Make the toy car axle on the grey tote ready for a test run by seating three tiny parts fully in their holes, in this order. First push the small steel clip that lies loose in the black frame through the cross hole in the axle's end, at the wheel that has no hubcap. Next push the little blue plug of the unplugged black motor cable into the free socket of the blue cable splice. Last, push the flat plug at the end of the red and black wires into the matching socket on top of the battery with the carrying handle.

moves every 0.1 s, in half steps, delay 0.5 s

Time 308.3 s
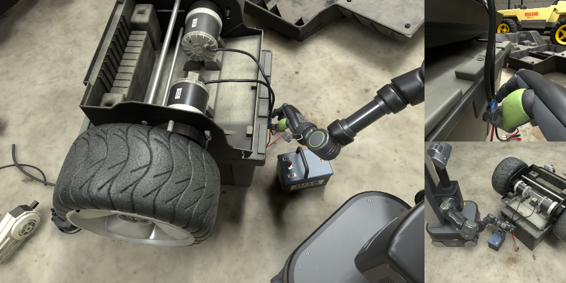C562 R528725382431570520516487598008t517533613i519564612m507551561r488548555l474545551e616652363

hold
hold
R501494502
R504492503
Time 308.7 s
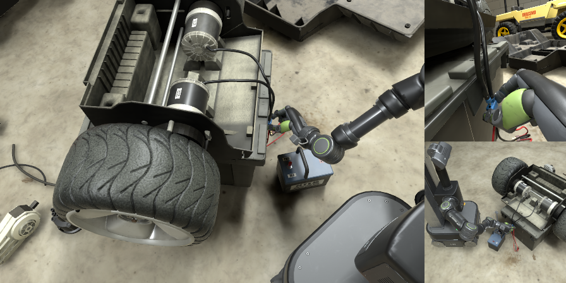C562 R528725382421558521517488598008t517533613i519564612m507551561r488548555l474545551e617657363

hold
hold
hold
hold
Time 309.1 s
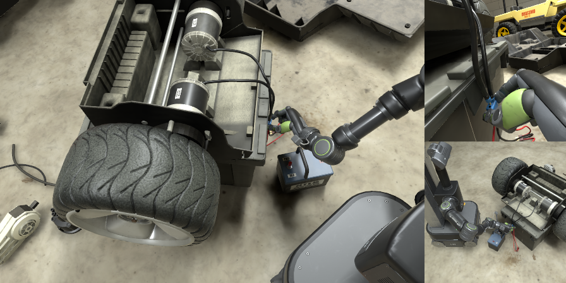C562 R528725382420557521518489598008t517533613i519564612m507551561r488548555l474545551e618657363

R500496500
R501494497
hold
hold
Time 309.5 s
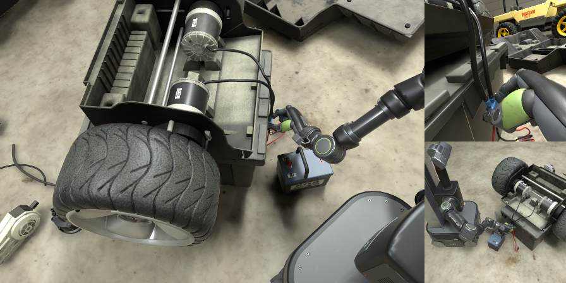C562 R528725382421557521518489598008t517533613i519564612m507551561r488548555l474545551e618657363

hold
R498498501
hold
R499498503
R499498503
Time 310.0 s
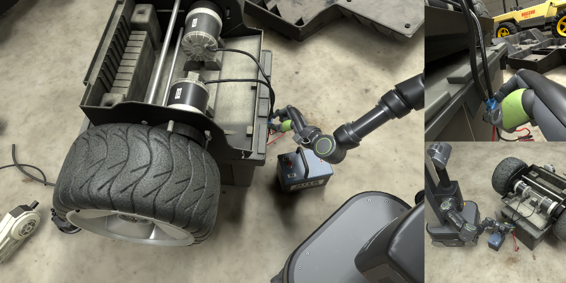C562 R528724382421557521518489598008t517533613i519564612m507551561r488548555l474545551e619656363

hold
hold
hold
hold
